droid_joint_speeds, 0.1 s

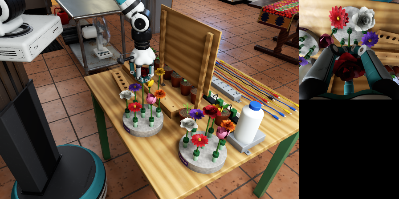R joints 2 36 107 0 36 -78, 579 -16 1058, 1 0 -100, 25 97 0, 2, tips 0 -10 145, 8 -4 145, 5 6 145, -5 6 146, -9 -3 145. Torso joints 880. Base. Camera 669 -820 1578, -6 79 -61, 100 8 1

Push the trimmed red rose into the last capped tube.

[0.00, 0.17, 0.00, 0.00, -0.18, 0.00, 1.00, 0.000, 0.000, 0.000, 0.000, 0.000, 0.000, 0.000, 0.000, 0.000, 0.000, 0.000, 0.000, 0.000, 0.000, 0.000, 0.000, 0.000, 0.000, 0.00]
